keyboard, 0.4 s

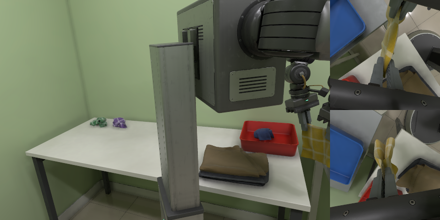R 544 365 725, 6 97 24, -94 14 -31, 3. L 514 366 816, 19 97 -16, -94 14 -31, 8. Base. Camera 636, -2 30 95, 100 8 0

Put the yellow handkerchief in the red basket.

R> x3 L> x8 B 6 0 2.4
